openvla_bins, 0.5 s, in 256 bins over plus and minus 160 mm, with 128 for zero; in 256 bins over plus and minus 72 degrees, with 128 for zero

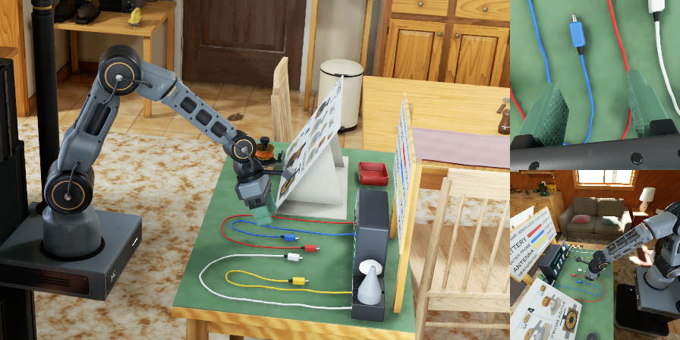R 28 108 2108, 35 88 33, -18 40 -90, 58. Base. Camera 1056, 5 -91 -42

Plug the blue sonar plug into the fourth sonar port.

150 144 142 128 128 127 70 128 128 128
